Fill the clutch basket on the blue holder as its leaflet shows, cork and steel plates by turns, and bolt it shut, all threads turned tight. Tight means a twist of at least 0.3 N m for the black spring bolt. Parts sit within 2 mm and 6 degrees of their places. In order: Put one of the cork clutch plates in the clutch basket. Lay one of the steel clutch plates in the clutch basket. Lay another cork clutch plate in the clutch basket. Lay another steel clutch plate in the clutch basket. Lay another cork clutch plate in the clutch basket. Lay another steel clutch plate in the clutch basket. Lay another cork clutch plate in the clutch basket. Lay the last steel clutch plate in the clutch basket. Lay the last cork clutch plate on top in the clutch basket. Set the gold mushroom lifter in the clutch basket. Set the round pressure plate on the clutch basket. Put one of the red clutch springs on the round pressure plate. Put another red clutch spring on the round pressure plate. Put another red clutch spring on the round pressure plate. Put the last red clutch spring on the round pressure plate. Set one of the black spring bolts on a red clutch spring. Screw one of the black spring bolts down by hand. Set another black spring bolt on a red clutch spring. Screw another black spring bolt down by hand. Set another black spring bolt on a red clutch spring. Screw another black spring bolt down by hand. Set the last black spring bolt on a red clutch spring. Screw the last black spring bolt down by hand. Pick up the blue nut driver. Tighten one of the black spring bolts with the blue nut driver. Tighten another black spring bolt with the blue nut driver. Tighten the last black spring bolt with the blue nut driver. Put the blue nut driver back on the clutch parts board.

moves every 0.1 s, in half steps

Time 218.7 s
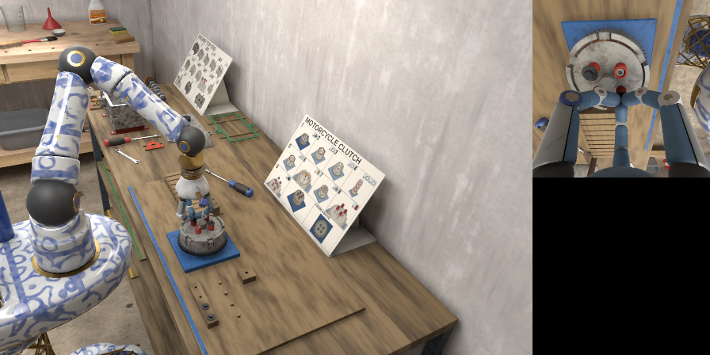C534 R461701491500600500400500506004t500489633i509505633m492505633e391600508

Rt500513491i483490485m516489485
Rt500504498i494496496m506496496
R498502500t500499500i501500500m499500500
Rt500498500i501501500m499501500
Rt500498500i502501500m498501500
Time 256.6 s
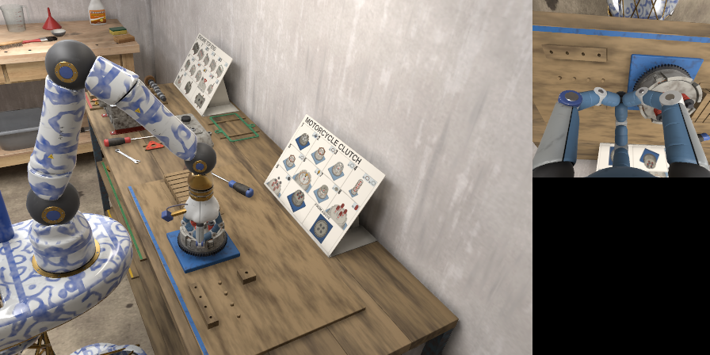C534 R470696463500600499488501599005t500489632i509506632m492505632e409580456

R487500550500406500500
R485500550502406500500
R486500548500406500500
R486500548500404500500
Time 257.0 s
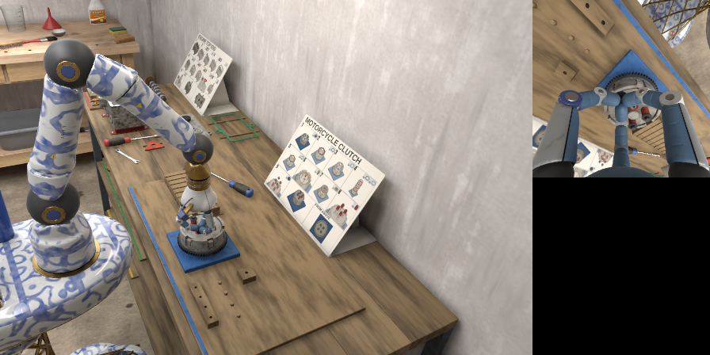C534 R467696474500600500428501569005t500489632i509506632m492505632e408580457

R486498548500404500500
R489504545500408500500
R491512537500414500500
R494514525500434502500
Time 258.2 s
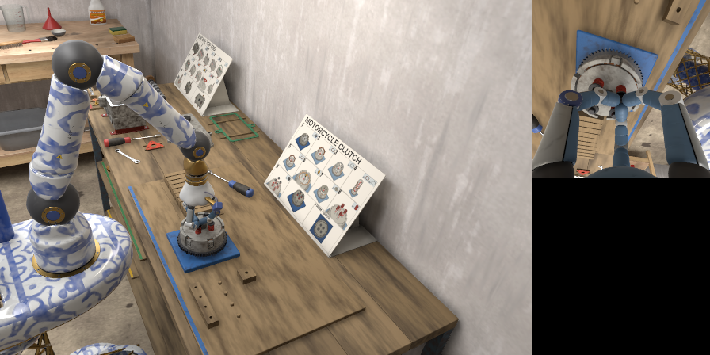C534 R465701483500600500403500476004t500489632i509505632m492504633e411581459

R500508500502544500500
R500504500502590499500t500515488m520488481
R500504500500612500500
R500504500500616500500
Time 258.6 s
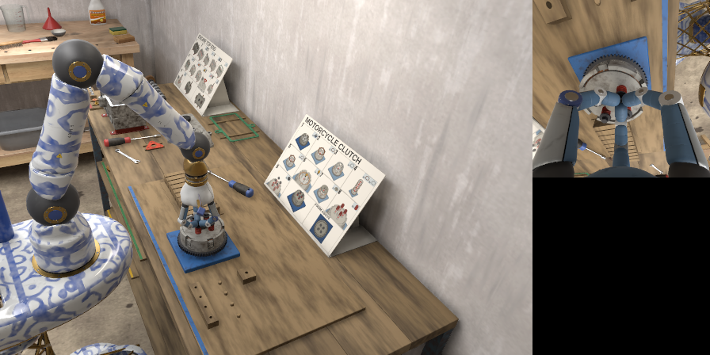C534 R465701483500600500407500537004t500489632i509505632m492504633e411581461

R500504500500616500500
R500504500502618500500
R500504500502618500500
R500504498500618500500
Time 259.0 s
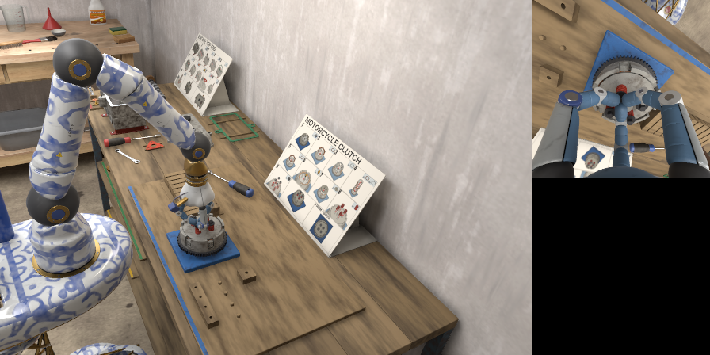C534 R465701483500600500465500594004t500489632i509505632m492504633e410581463

R499504498500616500500
R499504498502616500500
R498504500502618500500
R498504500500618500500
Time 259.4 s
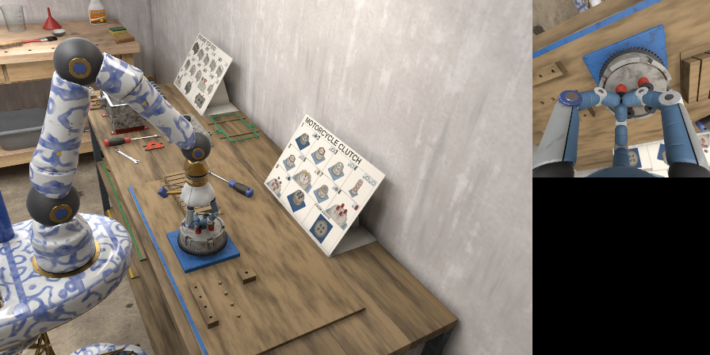C534 R465701483500600500546500589004t500489632i509505632m492505633e409581464

R498504500500618500500e495502519
R498504500502616500500
R498504500502616500500
R498504500500618500500
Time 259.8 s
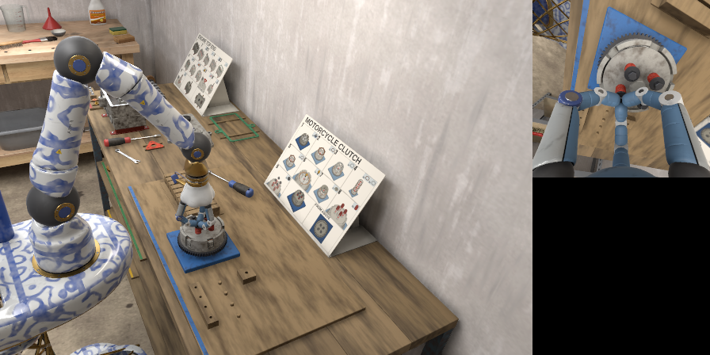C534 R465701483500600500597500525004t500489632i509505632m492505633e408582467

R496504499500618500500
R496504499502616500500
R496504499502616500500
R496504499500618500500
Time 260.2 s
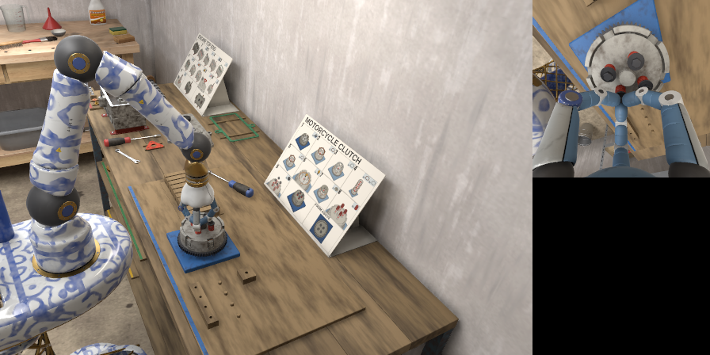C534 R465701483500600500583500445004t500489632i509505632m492505633e407582470

R496504499500618500500e491504527
R498504501500618500500
R498504501500616500500
R498504501500616498500
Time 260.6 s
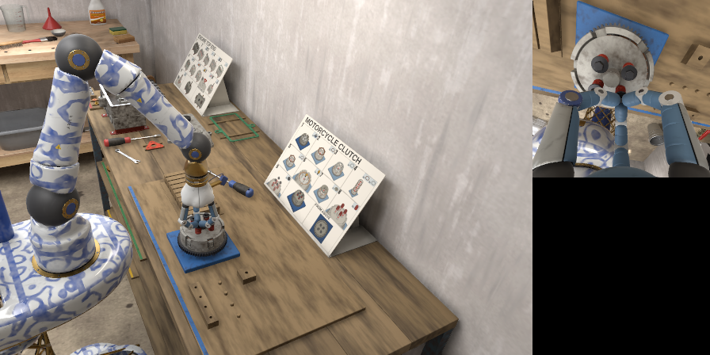C534 R465701483500600500515500401004t500489632i509505632m492505633e406583475

R498504501500618500500
R498504501500618500500
R498502501500616500500
R498500501500616500500
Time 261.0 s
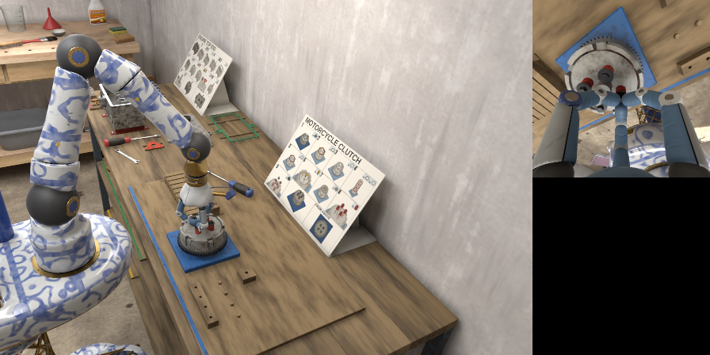C534 R465701483500600500437500423004t500489632i509505632m492504633e404585481

R498498501500618500500
R498498501500618498500
R496498499500616500500e474540578
R496496499500608500500e470564608
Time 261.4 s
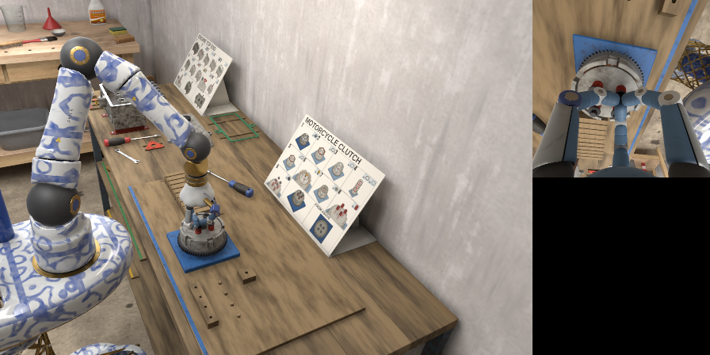C534 R465701483500600500400500496004t500489633i509505633m492504633e400590493

R498494501500568500500e477554581
R498496500500526500500
R498496500
hold
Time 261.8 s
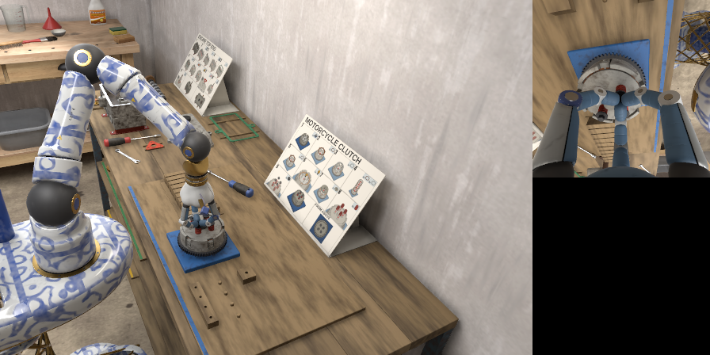C534 R465701483500600500401500517004t500488633i509504633m492504633e398597503

Rt500513490i484492486m516491486
R498498500t500505497i494497496m506497496
R498500500t500499500i501500500m499500500e498510514
R498502500t500498500i501501500m499501500e497516520
R498502500500492500500t500498500i502501500m498501500e498512514
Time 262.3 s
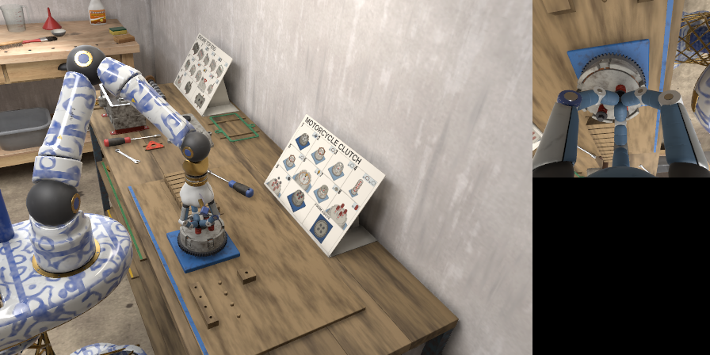C534 R465701483500600500401500516005t500487633i509504633m491504633e397599505

R500502498500454500500t500497500i503502500m497502500
R500502498500412500500t500495500i504503500m494503500
R500502498500390500500m496503500
R500500500498384500500t500499500e515456434
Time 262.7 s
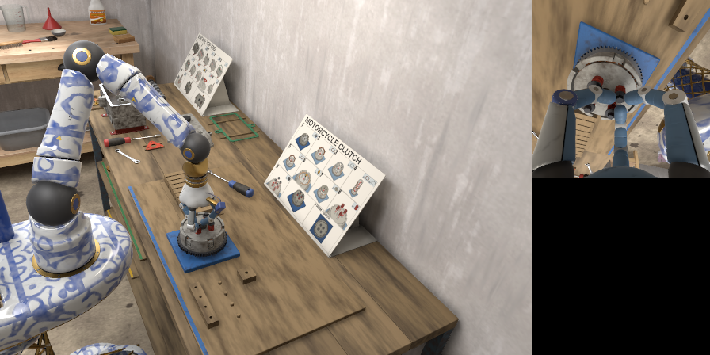C534 R465701483500600500411500455015t500482633i513507633m487507633e399594499

R502498500498384500500
R502498500500386500500t500502500
R500500500500386500500
R500500500500386500500
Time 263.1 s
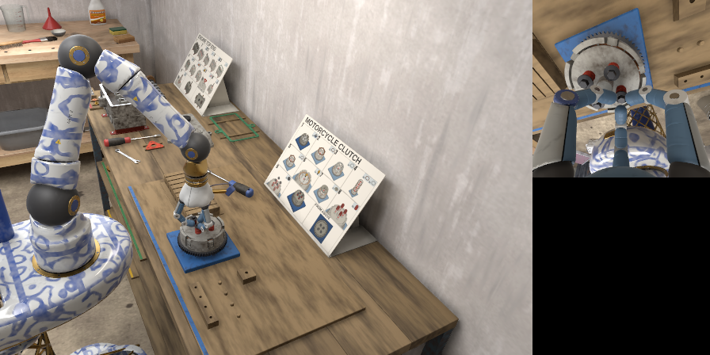C534 R465701483500600500474500403015t500484633i513508633m486507633e402587487

R500498500500386500500
R500498500500386500500
R500500500500386502500
R500500500498386501500
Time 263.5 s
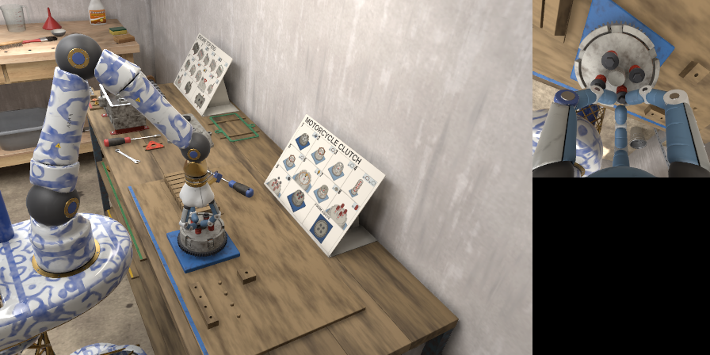C534 R465701483500600500555500416015t500484633i513508633m486507633e405584478

R502500500500386500500
R500498498500386500500
R500498498500386500500
R500500500500386500500
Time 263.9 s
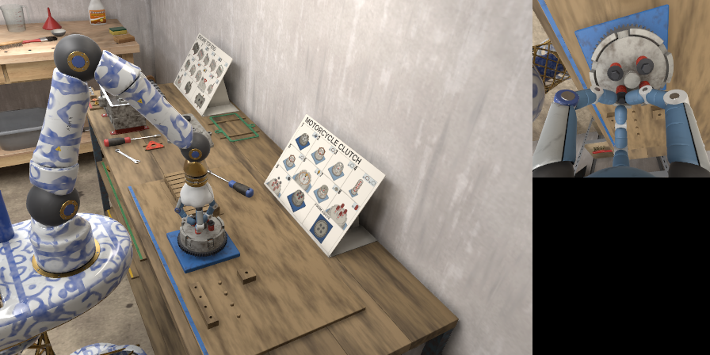C534 R465701483500600500599500485015t500484633i513508633m486507633e407582472

R500500500500386502500
R500500500498386501500
R500500500498386500500
R500500500500386500500
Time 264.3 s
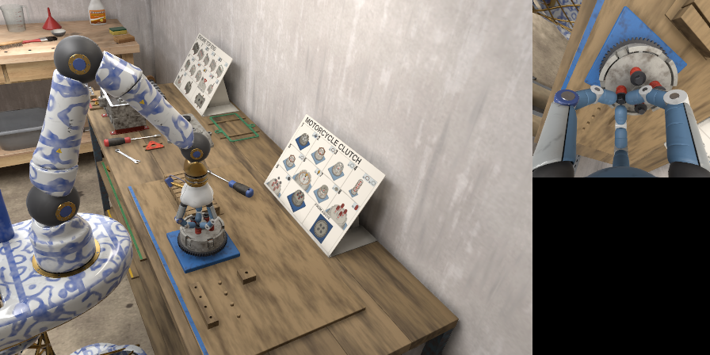C534 R465701483500600500578500563015t500484633i513508633m486507633e408582469

R500500500500386502500
R500500500498386501500e501500494
R500500500500386500500
R500498500500384500500
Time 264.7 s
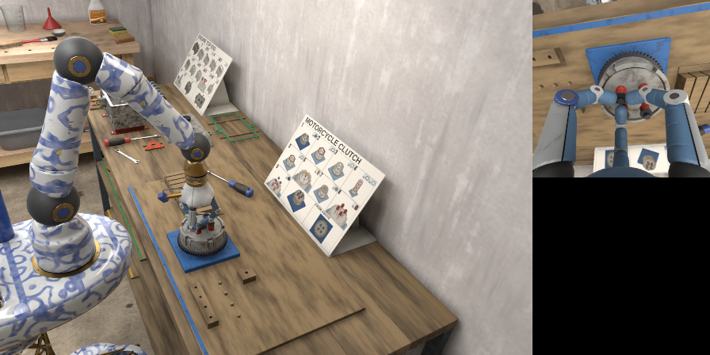C534 R465701483500600500505500600015t500484633i513508633m486507633e409582466

R500498498500384500500
R500500500498386500500
R500500500498386500500
R500500500498386501500
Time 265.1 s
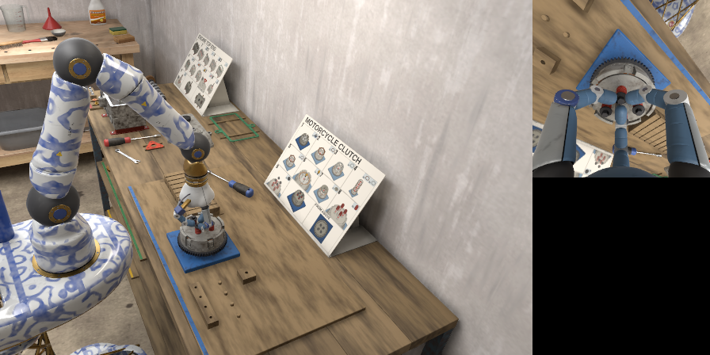C534 R465701483500600500429500571015t500484633i513508633m486507633e410581464

R500500500500386502500
R500500500500394500500
R500498500500432500500
R500498500500474500500
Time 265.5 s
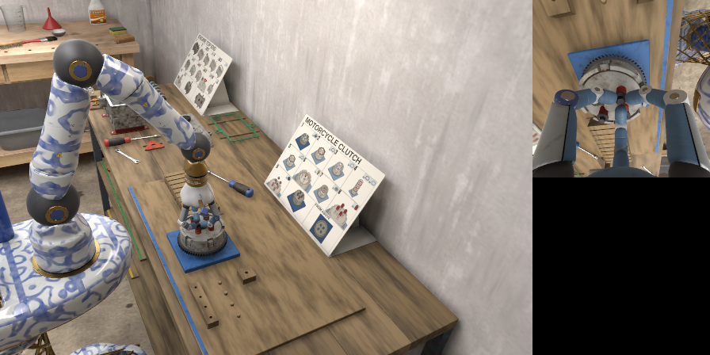C534 R465701483500600500401500517015t500484633i513508633m486507633e411581462

R500500500
hold
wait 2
Rt500506499i496498500m505498499
hold
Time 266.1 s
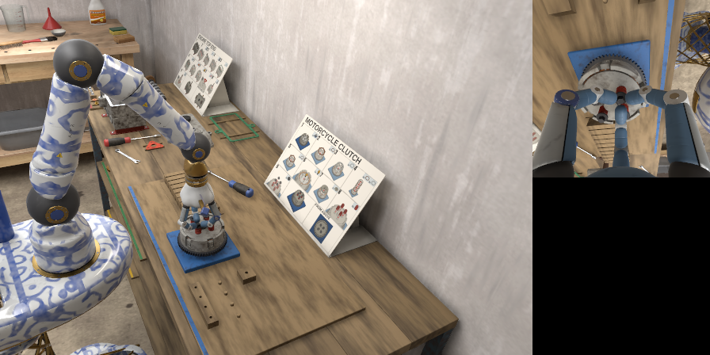C534 R465701483500600500401500517014t500485633i513507633m487507633e411581462

Ri496497500m505498500
Rt500499500i495497500m504497500
Rt500499500m500499500
Rt500500499i499500499m501499499
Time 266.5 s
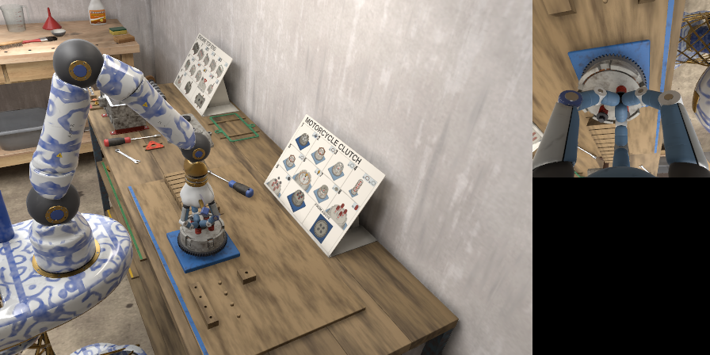C534 R465701483500600500401500517005t500488632i509504633m491505633e410581462

Rt500504498i495498496m505497496
hold
R500500500500524500500i496498497
R500502500500568500500t500504498m506497496
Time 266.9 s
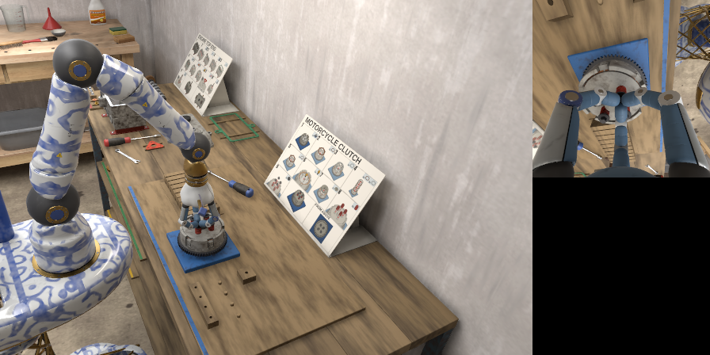C534 R465701483500600500404500529005t500489632i508505632m491505633e410581462

R500502500500602500500i495497496
R500502500500614500500t500505497i494497495m507496495
R500502500500616500500i493496495m508496495e494500517
R500502500502616499500t500506496m508495494
